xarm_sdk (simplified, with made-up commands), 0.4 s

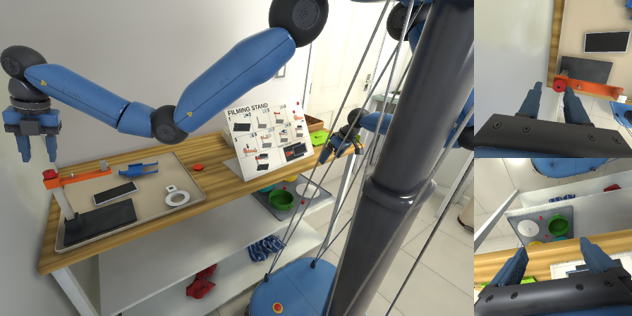R 226 -208 42, 35 0 -94, 0 100 0, 94. L 380 772 267, 8 25 -96, -6 -96 -26, 40. Base. Camera -307 584 538, 75 -44 -50, -51 -86 -1
right.set_servo_cartesian([226.3, -208.1, 41.7, 179.9, 20.7, -179.8])
right.set_gripper_position(850)
left.set_servo_cartesian([380.4, 771.7, 266.7, -165.0, -3.8, -4.8])
left.set_gripper_position(365)
base.move(0.0, 0.0, 0.0)

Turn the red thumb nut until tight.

right.set_servo_cartesian([226.4, -208.3, 41.6, 179.9, 20.7, -179.8])
left.set_servo_cartesian([377.8, 771.1, 255.1, -175.3, -3.5, 20.4])
base.move(0.0, 0.1, 0.0)
